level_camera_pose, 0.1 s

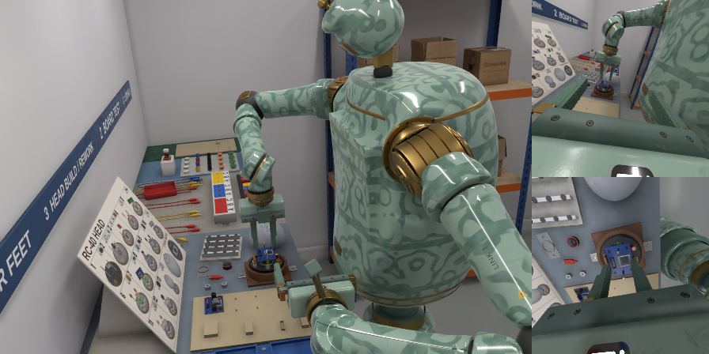R -46 621 1096, 0 100 2, 99 -1 15, 35. L 47 510 790, -13 1 99, 99 0 13, 110. Base. Camera 718, -3 37 93, 100 7 0
R488655524500600502599499515035 L512627448487501599599500513110 B500500500

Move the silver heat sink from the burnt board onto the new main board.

R484652518500600502591499540026 L512627448487500599599500513110
